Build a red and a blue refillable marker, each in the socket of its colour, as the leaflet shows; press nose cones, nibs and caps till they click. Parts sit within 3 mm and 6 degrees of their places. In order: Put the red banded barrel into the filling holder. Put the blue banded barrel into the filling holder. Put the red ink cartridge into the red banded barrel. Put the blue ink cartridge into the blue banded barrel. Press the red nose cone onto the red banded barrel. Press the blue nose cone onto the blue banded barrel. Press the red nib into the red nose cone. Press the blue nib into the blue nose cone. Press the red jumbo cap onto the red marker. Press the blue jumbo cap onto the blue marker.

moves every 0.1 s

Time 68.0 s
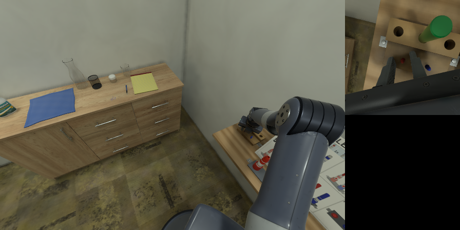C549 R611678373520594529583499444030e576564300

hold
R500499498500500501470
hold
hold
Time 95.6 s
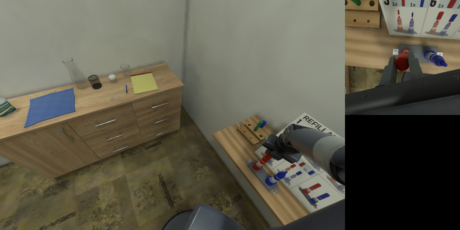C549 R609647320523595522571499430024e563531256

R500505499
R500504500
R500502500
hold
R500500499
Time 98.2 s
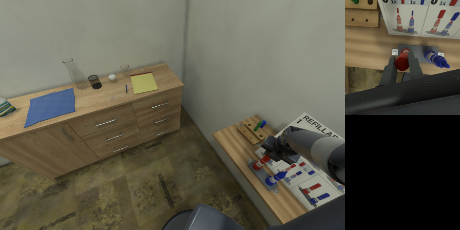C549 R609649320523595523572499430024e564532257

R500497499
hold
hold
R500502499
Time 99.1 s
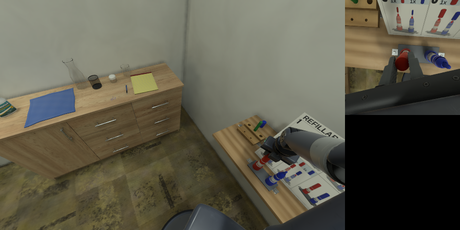C549 R609651320523595523572499430024e565532258

hold
R500501499500500501515
hold
hold
hold
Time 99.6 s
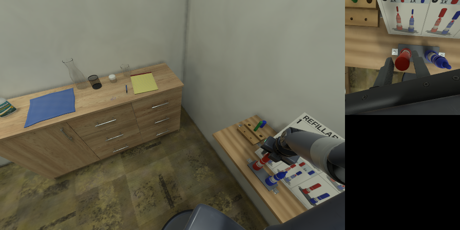C549 R609651320522595523572500430039e565532258

hold
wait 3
R500492499
R500484500
R500477500500501500500
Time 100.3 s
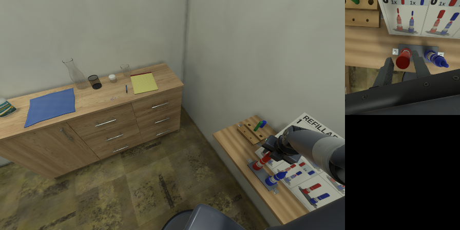C549 R609648320522595523571500430039e563531256

R502475504500501500511
R506481517500503499500
R512489533500506499500
R516498544500508500500
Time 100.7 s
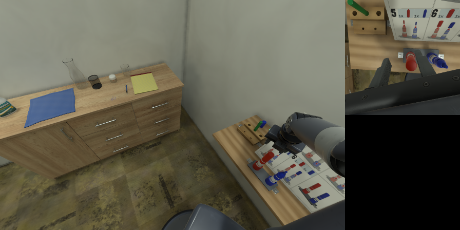C549 R611640327524595521568499426050e563532258

R520504548501510500500
R522509549501511499500
R523512549501512499500
R523514548501512499500
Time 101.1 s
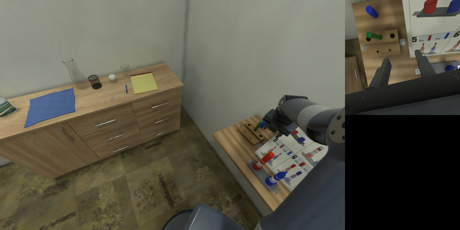C549 R620643349528594517555499416050e571541275

R524516546501513498500
R525518545501513498500
R525520544501512499500
R526523542501512499500
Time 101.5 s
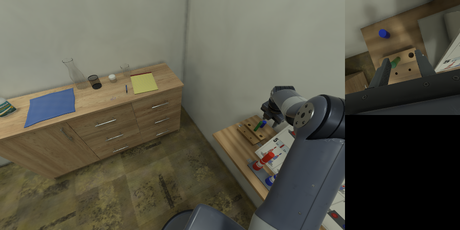C549 R631651369532594512537499407050e578558293

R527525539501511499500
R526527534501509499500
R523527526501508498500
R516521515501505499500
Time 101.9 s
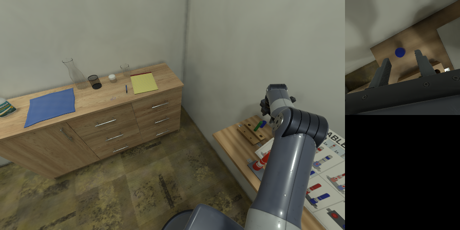C549 R640662383534594508525499403050e585582307

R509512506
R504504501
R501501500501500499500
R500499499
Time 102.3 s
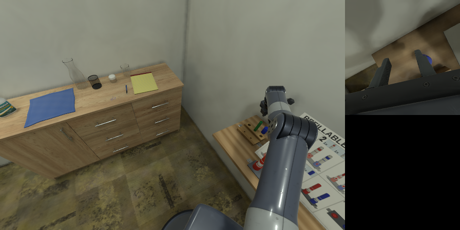C549 R644667386536593507521499402050e586588309

hold
R500498498
R499495496499498502500
R497493491499496504500
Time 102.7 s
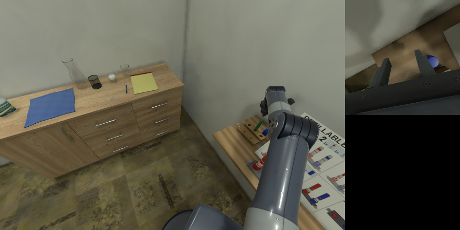C549 R644666385535593507523499403050e586587308

R496495483498493507500
R495498476497490509500
R496501473497488510500
R496504474497488510500
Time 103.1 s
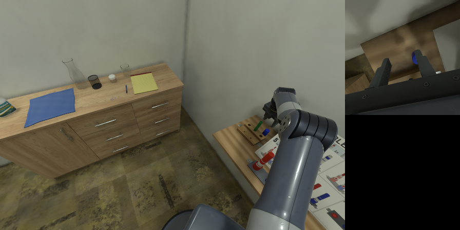C549 R642665378524597508534499406050e589578303

R497504480497492507500
R498502486498496504500
R499501492499498502500
hold
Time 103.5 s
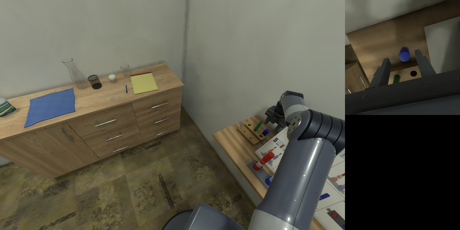C549 R641667370514599506544499410050e591576300

hold
hold
R499503498
R499507498
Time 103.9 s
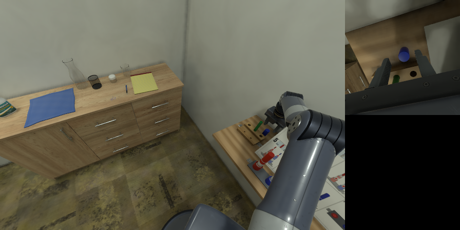C549 R641668370514599506544499410050e591576300

R500513498
R500517498
R500519498
R500517499
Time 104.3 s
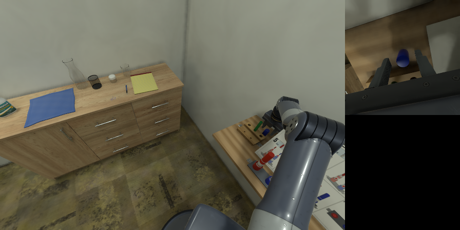C549 R641675370514599506544499410050e592579302

R500513499
R500507499
hold
R500501499
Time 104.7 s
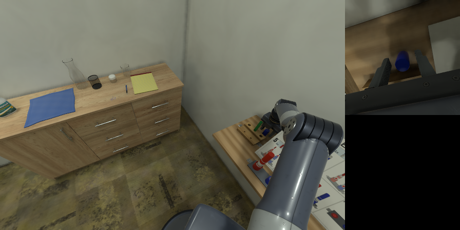C549 R641679370514599506544499410050e592581302

R500500499500500500460
R500499499500500500460
R499499499501500500460
R499499499501500500462
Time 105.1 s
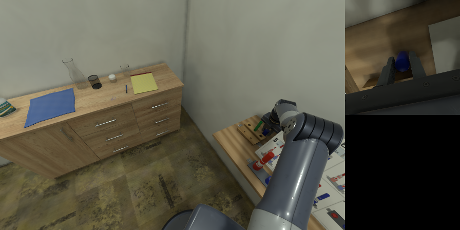C549 R641679370514599507544500410030e592581302

R500499499
hold
hold
hold
R500493499
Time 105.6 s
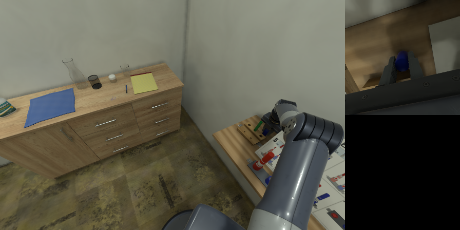C549 R641679370514599507544500410024e592581302

R499484500
R496470503500499500500
R492457505
R488450503
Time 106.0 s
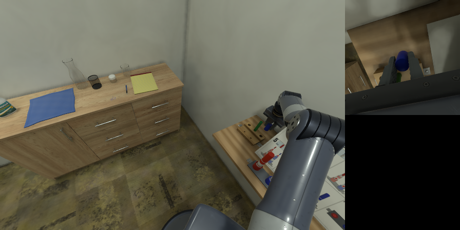C549 R638664372514599507545500411024e590575300

R485447499500499500500
R483450490
R481454480499498501500
R481459470
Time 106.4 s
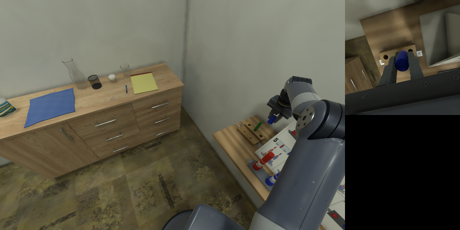C549 R632646368514599507546500411024e583561293

R482465461500499500500
R483474454500499500500
R484481450
R486488449499498501500
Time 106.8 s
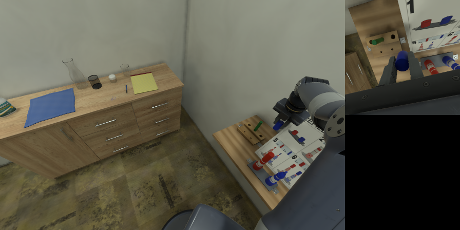C549 R624633347514599508548500412024e575544277

R488492447
R489496445500498500500
R489500445
R490505445499499500500
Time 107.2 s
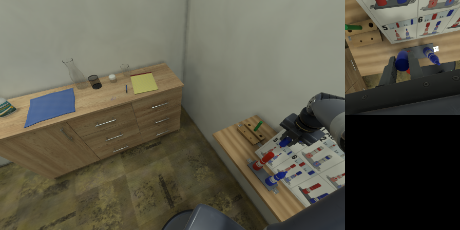C549 R619632324514599508550500414024e568534261

R492509446499499500500
R494511450
R495512455
R497510469
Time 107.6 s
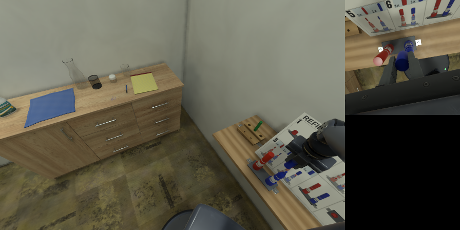C549 R616637303513599508551500414024e563529249

R498506483500499500500
R499503492
hold
hold
hold
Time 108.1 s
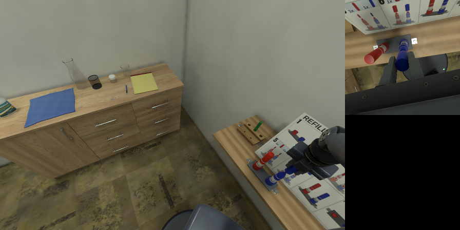C549 R616638300513599508552500415024e562529247

R501499501
R502501501
R502512501
R501523500
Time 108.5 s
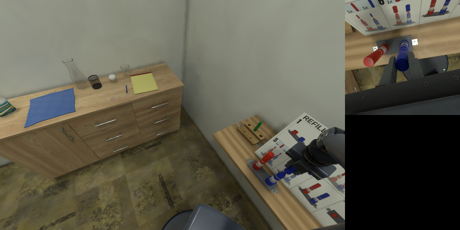C549 R617642301513599508552500415024e563529248

R500521499
R500513499
R500507499
R500505500
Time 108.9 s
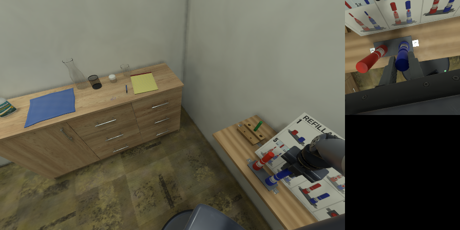C549 R617647301513599508552500415024e567531252

R500505500
R500505499
hold
hold
hold
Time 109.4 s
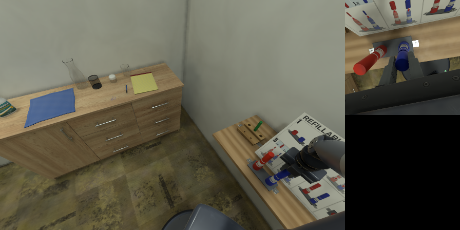C549 R617649301513599508552500415024e567531253

R500502500
R500505500
R500507499
R500507499
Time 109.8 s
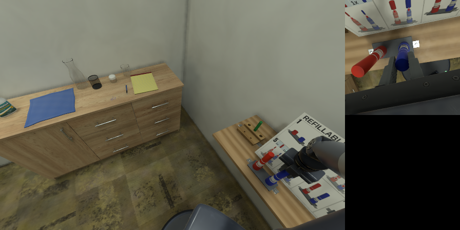C549 R617651301513599508552500415024e568532254

R499507499
R499509499
R500509499
hold
R500505499
R500500499
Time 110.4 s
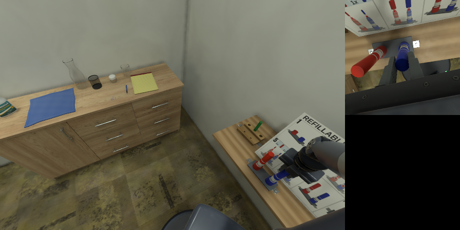C549 R617651301514599508552500415024e569532254

R500496499
R500494499
R500494499
hold
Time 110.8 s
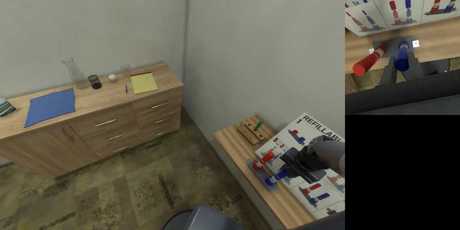C549 R617650301513599508552500415024e568531253

hold
hold
R500503500
R500505500
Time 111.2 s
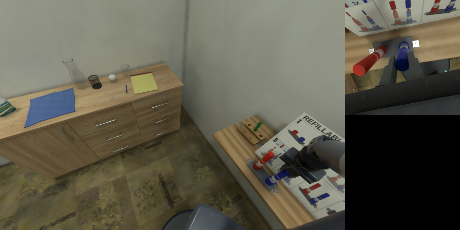C549 R617650301513599508552500415024e568531253

R500505499
R500503499
hold
hold
R500501500500500500515
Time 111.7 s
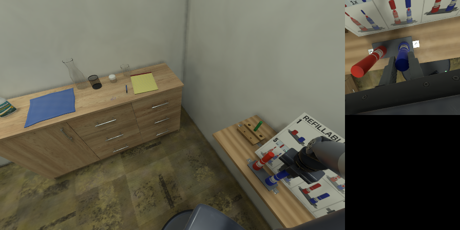C549 R617651301513599508552500415024e569532254

hold
hold
R499500499
hold
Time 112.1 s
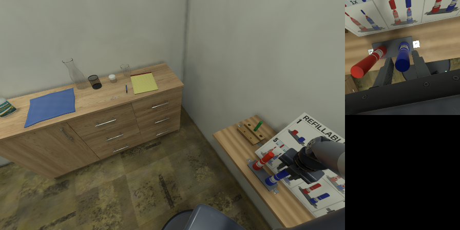C549 R617652301513599508552500415039e569532254

hold
R500496499
R500491499
R500482499
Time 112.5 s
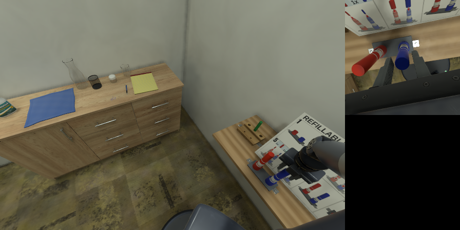C549 R616651301513599508552500415039e568531253

R500472499
R496468495
R489469488
R482475482
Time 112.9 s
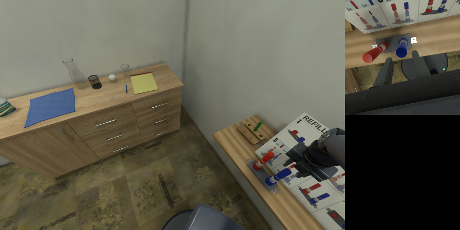C549 R615639299514599508552500414039e559528244

R479482478
R481489480
R487494487
R493497493
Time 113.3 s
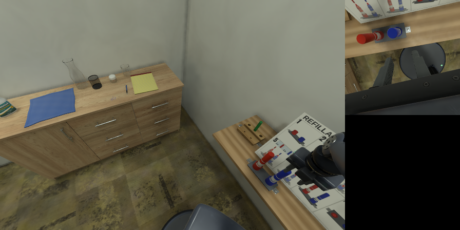C549 R607631291514599508552500414039e550527235

R498499497
hold
hold
hold
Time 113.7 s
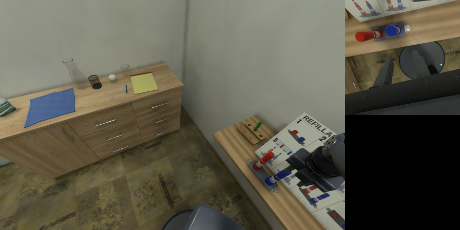C549 R606631290513599508552500414039e550527234

hold
hold
hold
hold
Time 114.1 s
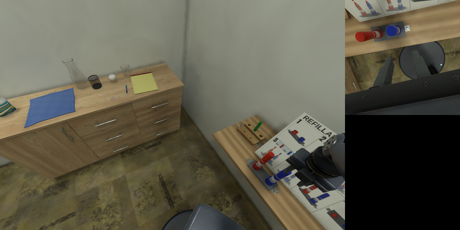C549 R606631290513599508552500414039e550527234

hold
hold
hold
hold
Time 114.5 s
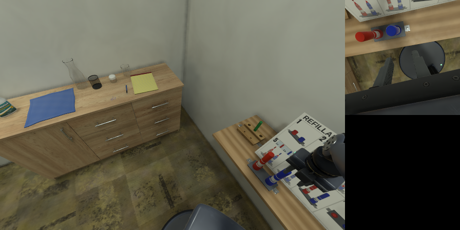C549 R606631290513599508552500414039e550527234

done
